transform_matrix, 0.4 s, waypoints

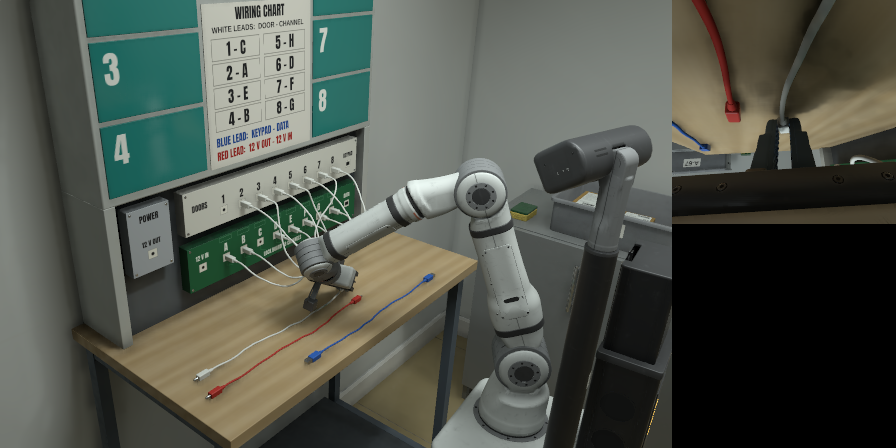R 498 47 25, 15 -72 -68, 98 19 0, 11. Base. Camera -236 1134 774, 52 -75 -41, -81 -58 2
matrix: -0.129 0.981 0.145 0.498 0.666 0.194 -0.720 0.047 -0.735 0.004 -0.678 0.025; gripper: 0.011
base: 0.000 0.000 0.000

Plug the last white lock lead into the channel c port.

matrix: -0.366 0.841 0.398 0.449 0.573 0.541 -0.616 0.046 -0.733 0.003 -0.680 0.050; gripper: 0.000
